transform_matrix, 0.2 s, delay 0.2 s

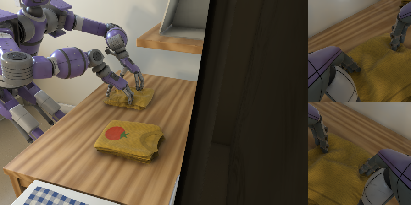R 553 -63 39, -9 20 -98, 99 10 -7, 96, tips 15 -11 123, 21 96 126, 3 104 126, -13 106 121. L 551 60 40, -7 -20 -98, -100 6 6, 96, tips 15 11 123, 20 -95 127, 4 -104 126, -13 -106 122. Base. Camera 995 -1010 592, -24 84 -49, 96 29 3
right matrix: -0.085 0.993 -0.086 0.553 0.976 0.101 0.195 -0.063 0.202 -0.067 -0.977 0.039; gripper: 0.096; thumb: 0.015 -0.011 0.123; index: 0.021 0.096 0.126; middle: 0.003 0.104 0.126; ring: -0.013 0.106 0.121
left matrix: -0.050 -0.996 -0.072 0.551 -0.979 0.063 -0.195 0.060 0.199 0.061 -0.978 0.040; gripper: 0.096; thumb: 0.015 0.011 0.123; index: 0.020 -0.095 0.127; middle: 0.004 -0.104 0.126; ring: -0.013 -0.106 0.122
base: 0.000 0.000 0.000

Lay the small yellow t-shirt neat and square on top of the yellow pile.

right matrix: -0.083 0.992 -0.093 0.552 0.976 0.100 0.194 -0.063 0.202 -0.074 -0.977 0.058; index: 0.021 0.104 0.124; middle: 0.004 0.105 0.125
left matrix: -0.047 -0.995 -0.086 0.549 -0.980 0.062 -0.191 0.059 0.196 0.076 -0.978 0.060; thumb: 0.015 0.011 0.124; index: 0.021 -0.104 0.125; middle: 0.004 -0.105 0.126
